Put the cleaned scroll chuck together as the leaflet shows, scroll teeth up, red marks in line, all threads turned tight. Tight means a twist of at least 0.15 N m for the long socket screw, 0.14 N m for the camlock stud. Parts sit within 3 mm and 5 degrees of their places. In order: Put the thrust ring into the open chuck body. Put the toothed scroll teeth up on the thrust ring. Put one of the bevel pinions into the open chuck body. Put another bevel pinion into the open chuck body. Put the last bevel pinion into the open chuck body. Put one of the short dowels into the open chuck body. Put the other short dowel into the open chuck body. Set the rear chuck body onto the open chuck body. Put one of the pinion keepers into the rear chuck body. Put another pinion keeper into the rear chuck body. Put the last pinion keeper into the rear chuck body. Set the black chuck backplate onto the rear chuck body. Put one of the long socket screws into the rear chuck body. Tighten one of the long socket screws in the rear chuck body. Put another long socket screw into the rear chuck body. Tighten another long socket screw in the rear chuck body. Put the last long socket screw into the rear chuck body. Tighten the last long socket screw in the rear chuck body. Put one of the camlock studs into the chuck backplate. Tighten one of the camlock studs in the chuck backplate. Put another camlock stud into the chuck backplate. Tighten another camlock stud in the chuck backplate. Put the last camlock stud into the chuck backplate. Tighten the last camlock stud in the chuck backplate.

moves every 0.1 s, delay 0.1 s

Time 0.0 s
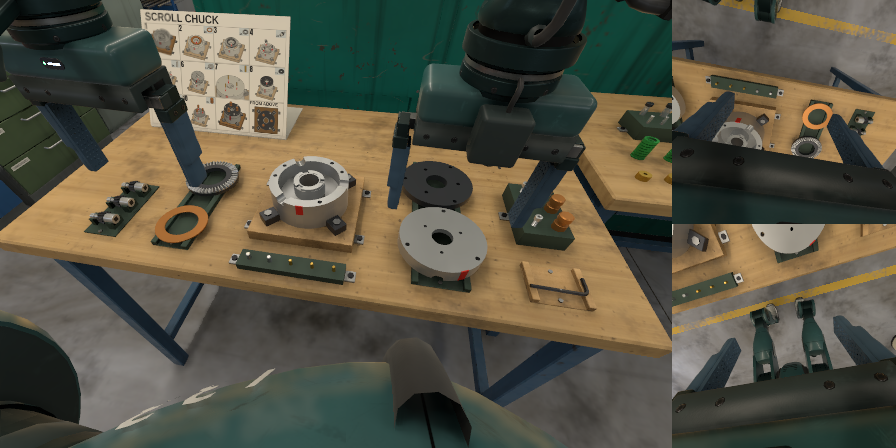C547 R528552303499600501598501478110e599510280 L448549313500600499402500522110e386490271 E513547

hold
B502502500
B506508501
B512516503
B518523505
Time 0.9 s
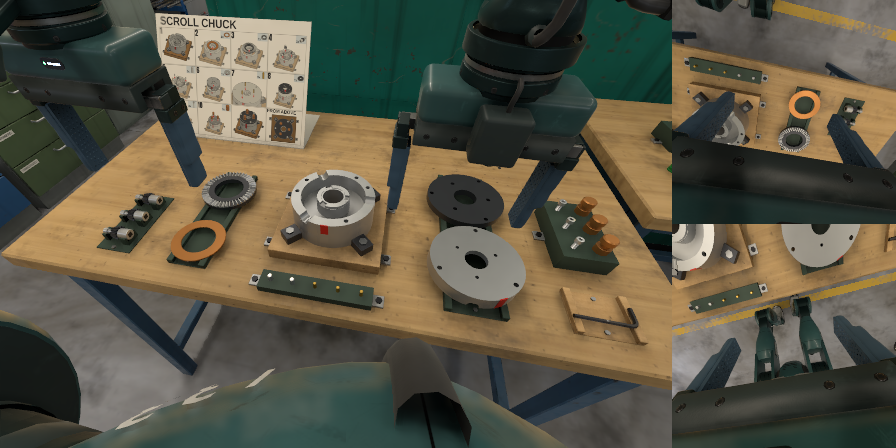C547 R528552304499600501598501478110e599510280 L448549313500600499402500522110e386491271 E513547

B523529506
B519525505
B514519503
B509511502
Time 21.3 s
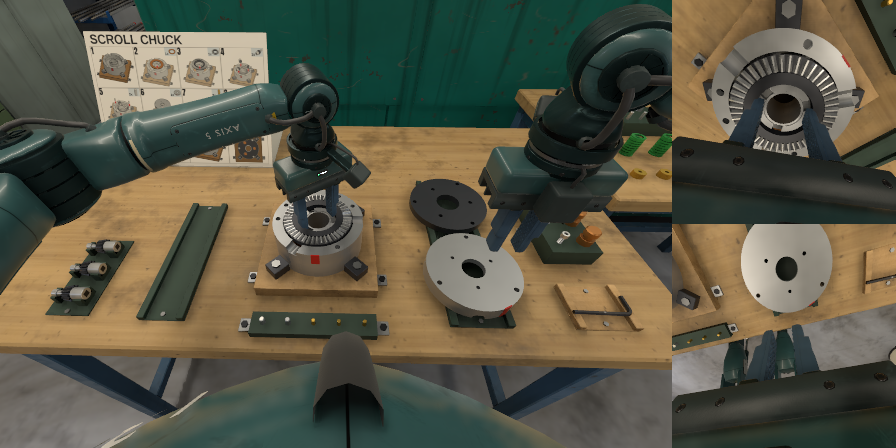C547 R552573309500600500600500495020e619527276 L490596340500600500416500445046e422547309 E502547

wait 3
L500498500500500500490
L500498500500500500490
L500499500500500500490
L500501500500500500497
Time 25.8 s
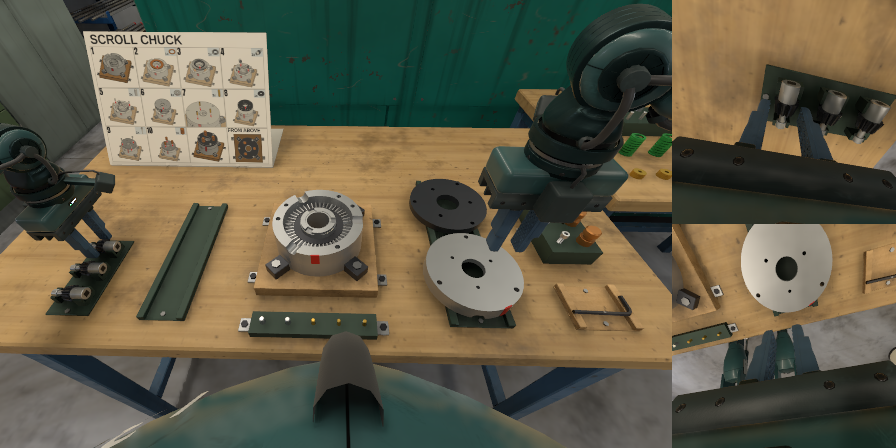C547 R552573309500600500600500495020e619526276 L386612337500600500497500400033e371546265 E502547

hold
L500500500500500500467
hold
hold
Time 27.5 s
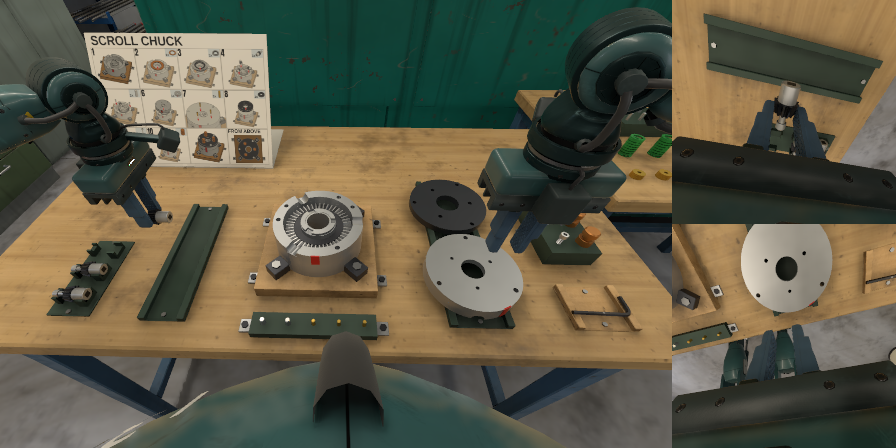C547 R552574309500600500600500495020e619527276 L426592338499600500497500400024e381544282 E502547

L566490501
L565492501
L565493502e542497535
L566494502e545497532
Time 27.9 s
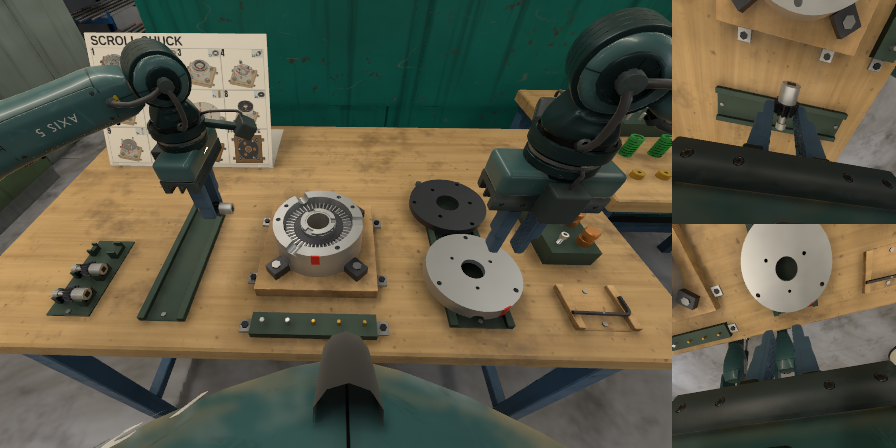C547 R552573309500600500600500495020e619527276 L457587339499600500497500400024e397544298 E502547

L566495501e549498529
L566497501e551498525
L564500501e553498521
L561503501
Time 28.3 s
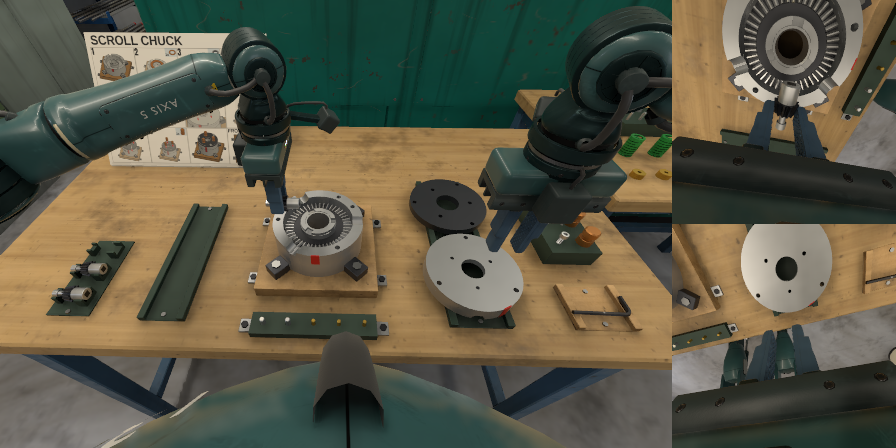C547 R552573309500600500600500495020e619527276 L482586340499600500497500400024e418543309 E502547

L553506501
L535509501
L519511501
L507511501
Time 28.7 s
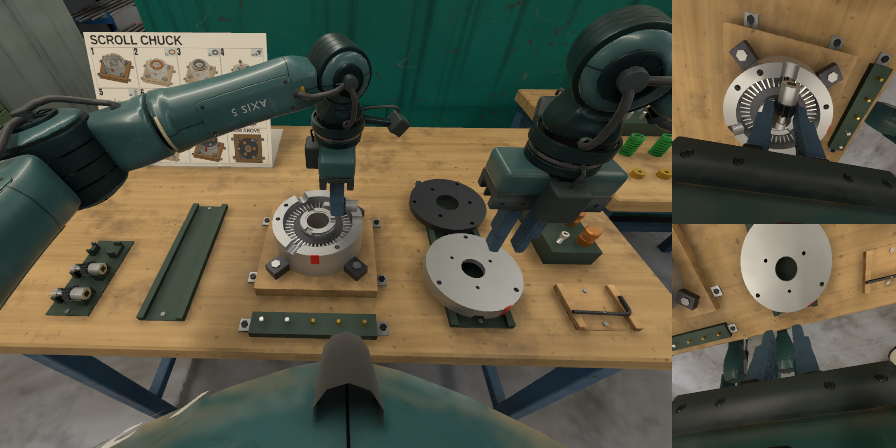C547 R552573309500600500600500495020e619527276 L501590340499600500497500400024e433543312 E502547

L501509501
L500505500
hold
hold
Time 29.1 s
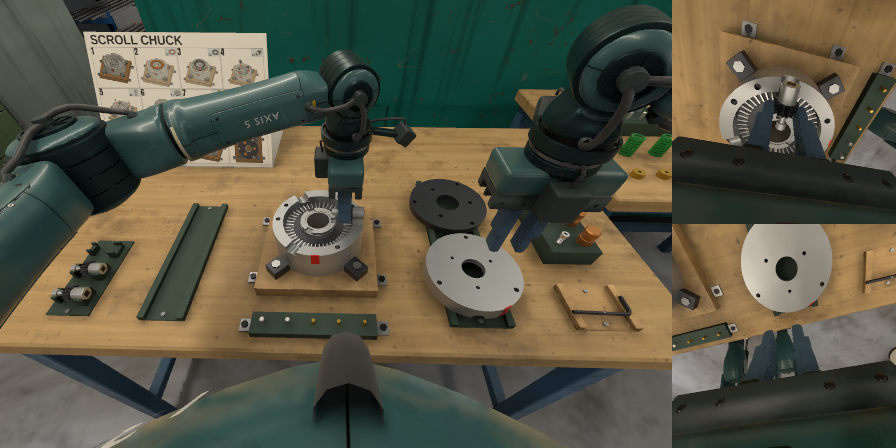C547 R552573309500600500600500495020e619527276 L502592340500600500497500400024e433545312 E502547

L500503500
L500507500
L499509500
L499508501
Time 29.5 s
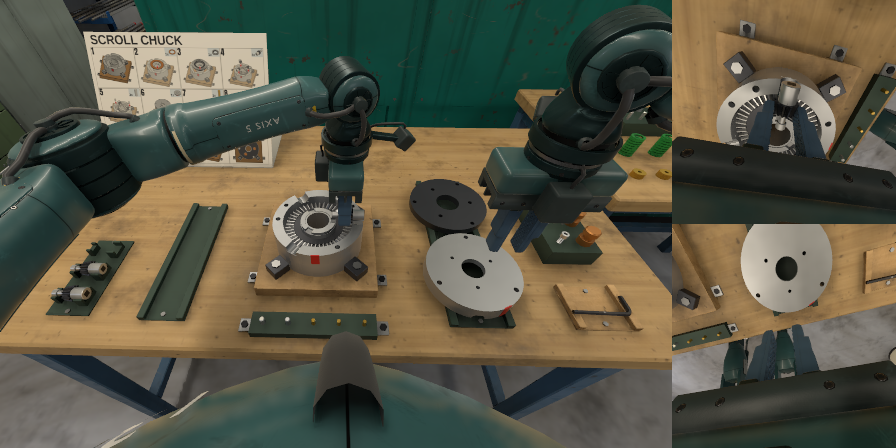C547 R552573309500600500600500495020e619527276 L502594340500600500497500400024e433546311 E502547

L500507501
L500505500
hold
L500501500
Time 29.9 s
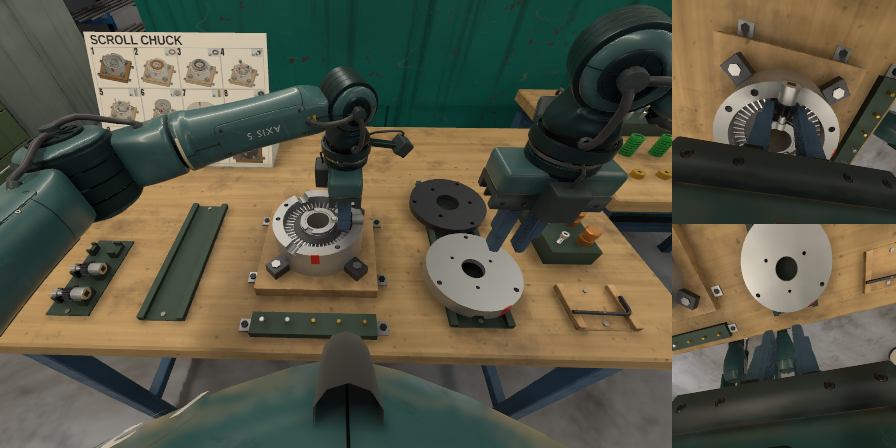C547 R552573309500600500600500495020e619527276 L502597340500600500497500400024e433547311 E502547

hold
hold
L500500500500500500510
L500500500500500500505
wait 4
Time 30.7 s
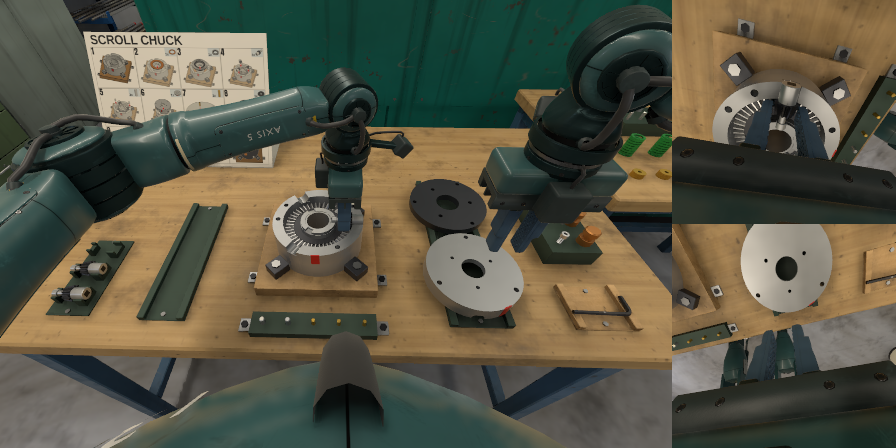C547 R552573309500600500600500495020e619527276 L502597340500600500497500400029e433547311 E502547

L500499500
L500494500
L499487499
L495484499
L488483499
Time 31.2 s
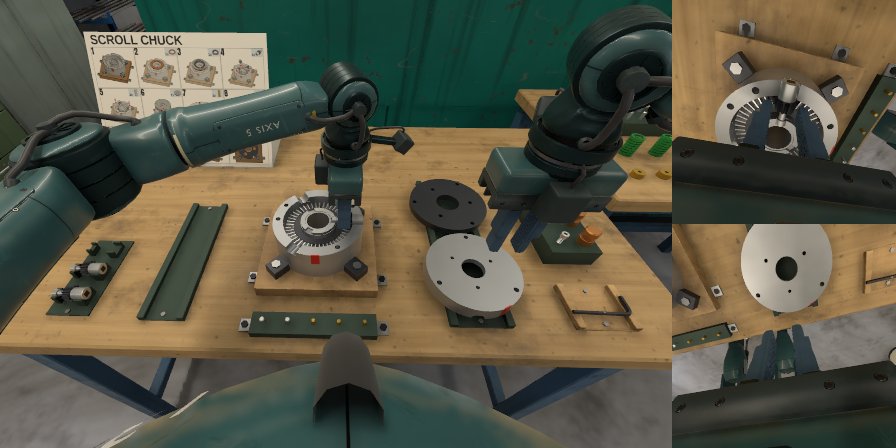C547 R552573309500600500600500495020e619527276 L502593340500600500497500400029e432545312 E502547

L474486497
L459491494
L446496493
L440498492
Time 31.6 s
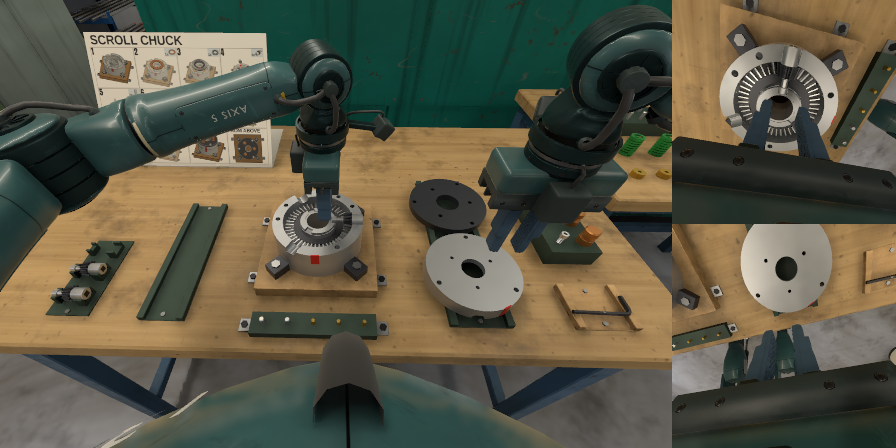C547 R552573309500600500600500495020e619527276 L488588338500600501497501400029e417544308 E502547

L438500492
L438502492
L438504492
L437504492
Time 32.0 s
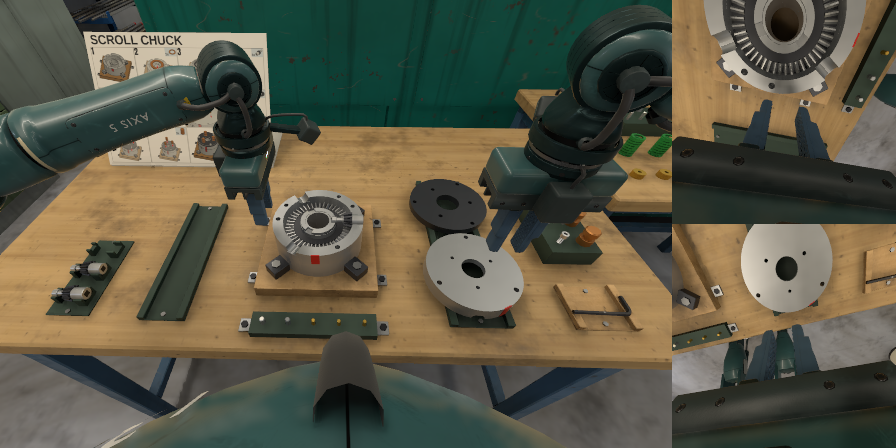C547 R552573309500600500600500495020e619527276 L462588335500600501497501400029e395544296 E502547

L438505492
L438505492
L438506492
L438507492
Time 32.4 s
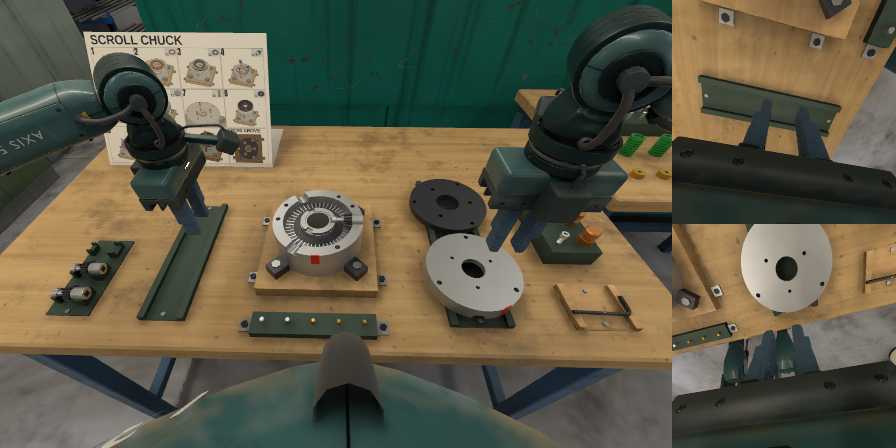C547 R552573309500600500600500495020e619527276 L436590331500600500497500400029e378544279 E502547

L438508493500499500500
L438509492
L440509492
L440511492
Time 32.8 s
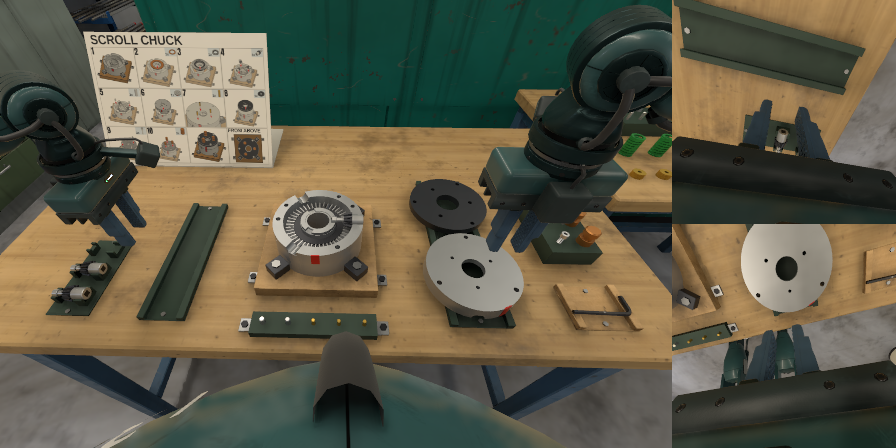C547 R552573309500600500600500495020e619527276 L409594328501600500498500400029e369542262 E502547

L446512494
L455513495
L471513496
L484512498
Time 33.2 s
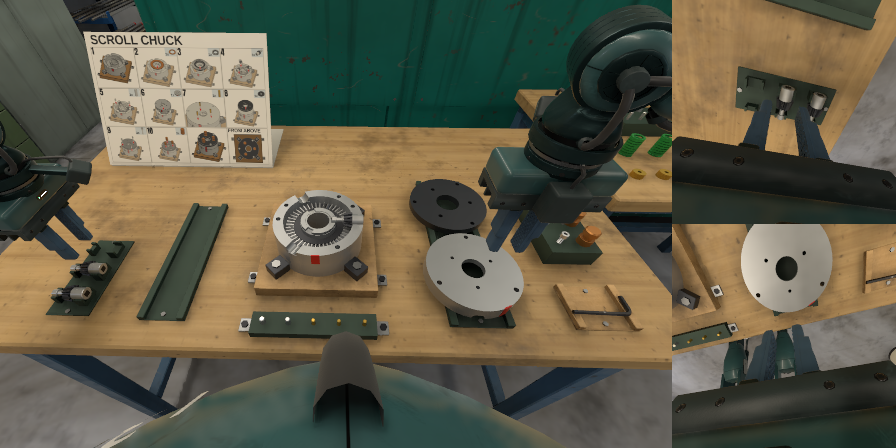C547 R552573309500600500600500495020e619527276 L388599325501600500498500400029e366540253 E502547

L494511500
L499508500
L500505500
hold
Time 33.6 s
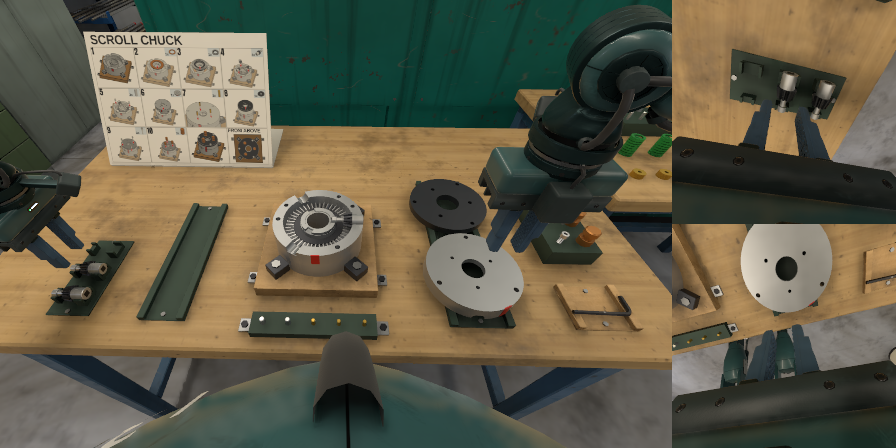C547 R552573309500600500600500495020e619527276 L386603325500600500498500400029e366541253 E502547

hold
hold
L501504500500500500504
L501510500
L501516500
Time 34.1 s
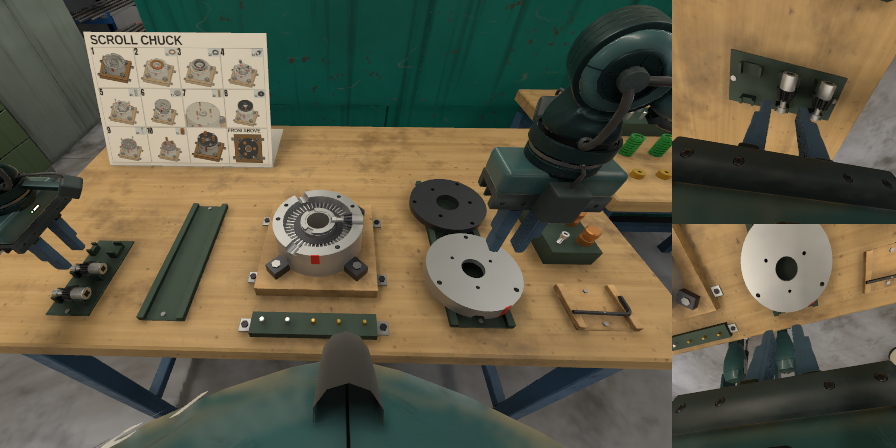C547 R552573309500600500600500495020e619527276 L386605325500600500498500400033e366541253 E502547

L500518501
L500516500
L500511500
L500506500
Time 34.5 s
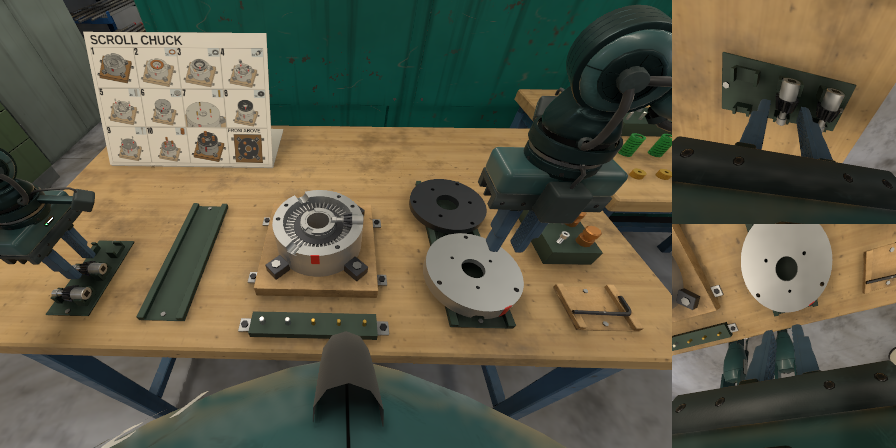C547 R552573309500600500600500495020e619527276 L386611325500600500498500400033e367542254 E502547

hold
hold
hold
L500500500500500501467
hold
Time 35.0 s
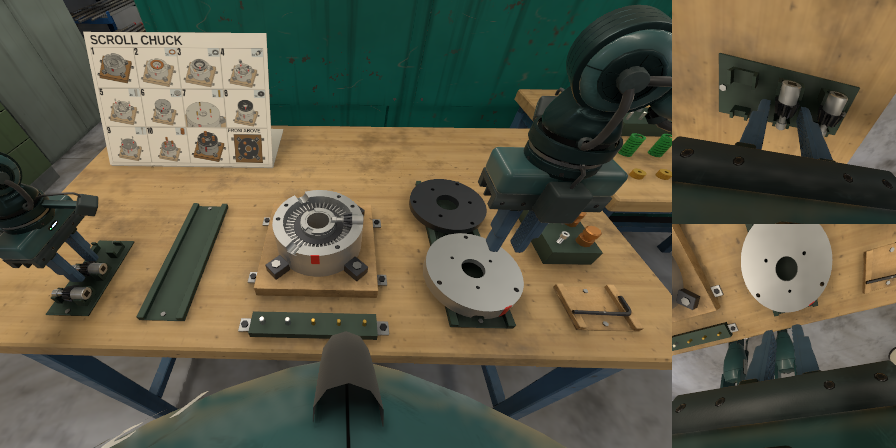C547 R552573309500600500600500495020e619527276 L386612325500600500498500400032e367543254 E502547

hold
hold
L500496500
L500490500
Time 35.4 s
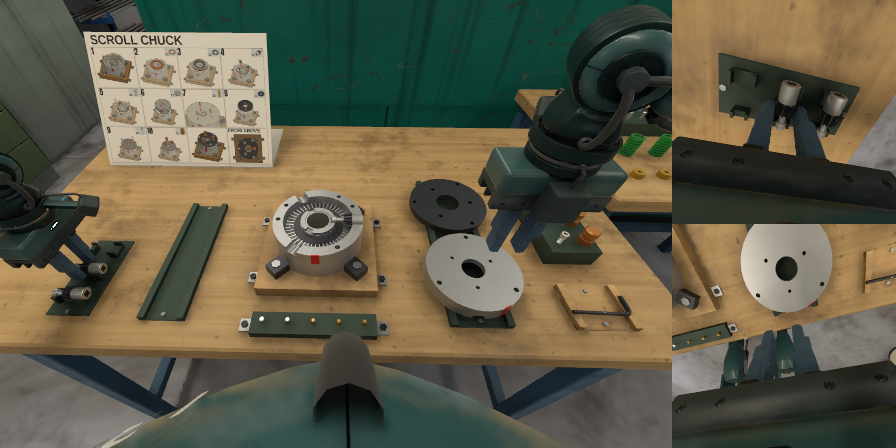C547 R552573309500600500600500495020e619527276 L386612325499600500498500400024e367543254 E502547

L504482501500498500500
L511476502500493500500
L524473506500485499500
L539474510500477499500e506497522
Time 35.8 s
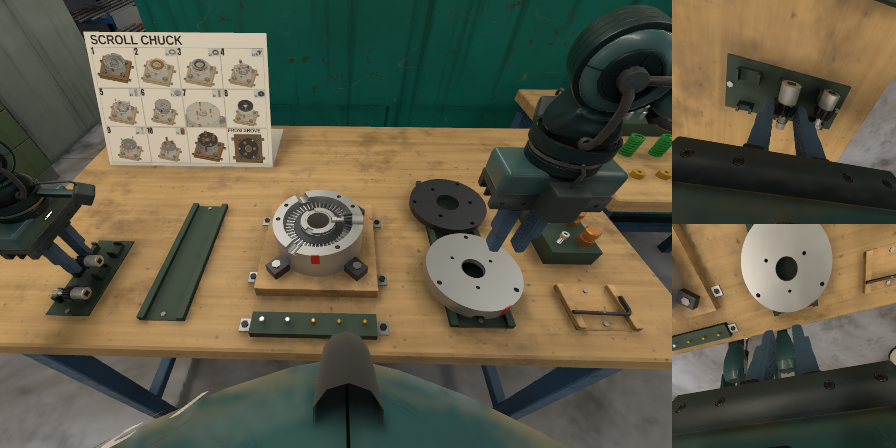C547 R552573309500600500600500495020e619527276 L389604326499600500505500400024e367542255 E502547

L549477513499471500500e510501530
L555479514500467500500e514503536
L558483514500465499500
L558484515500464499500
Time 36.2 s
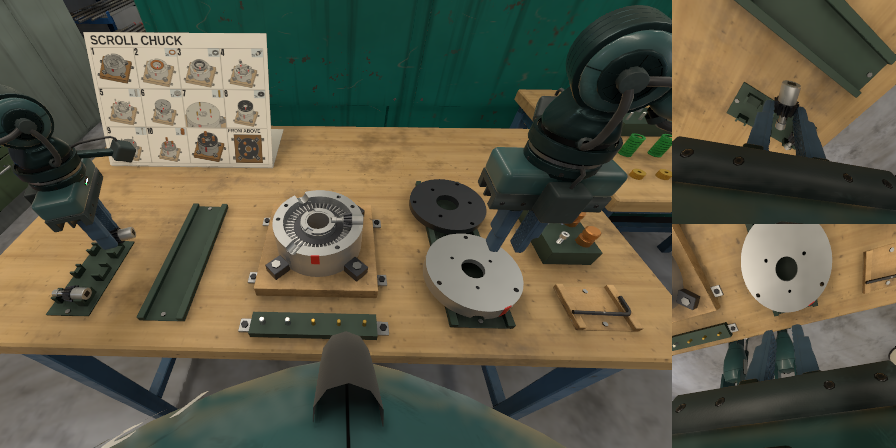C547 R552573309500600500600500495020e619527276 L410595331499600500547500412024e373543270 E502547

L559486515500463499500
L560488515500463500500
L560490515500463500500
L560491515500463499500
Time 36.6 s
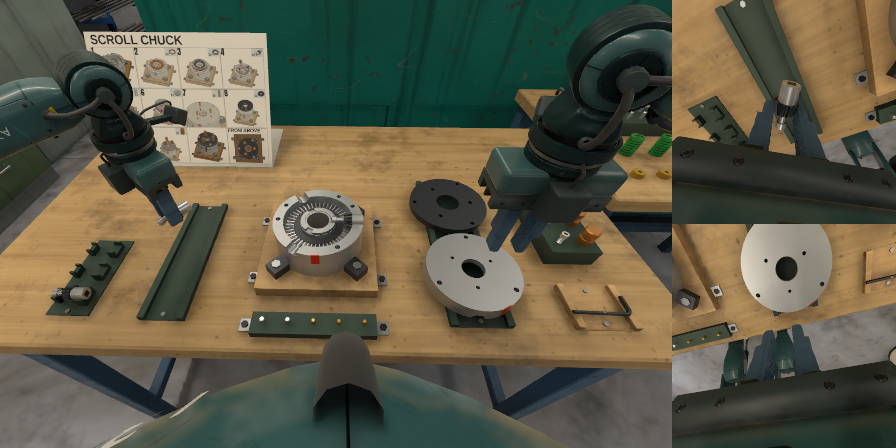C547 R552573309500600500600500495020e619527276 L436589338499600499585500448024e385544288 E502547

L561492515501463499500
L560494515501463500500
L560496516500463500500
L558498515500464499500
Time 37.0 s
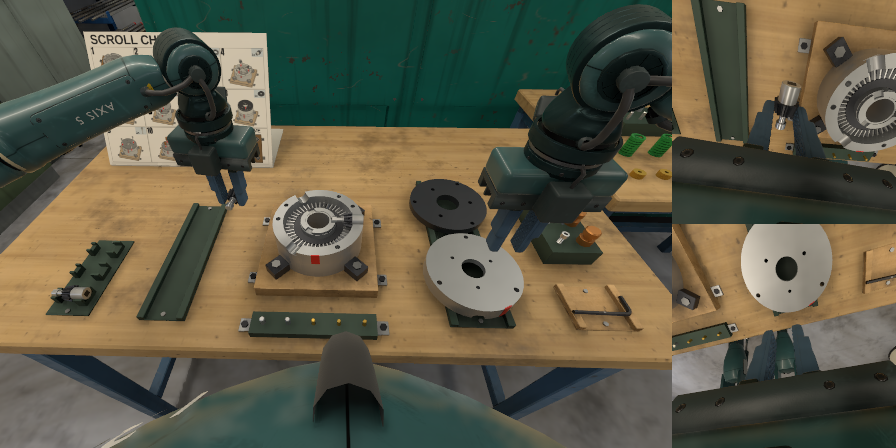C547 R552573309500600500600500495020e619527276 L461586344499600499600501499024e405544303 E502547

L553501513501468499500
L543503511501473500500
L531506508501480500500
L517509505500489499500
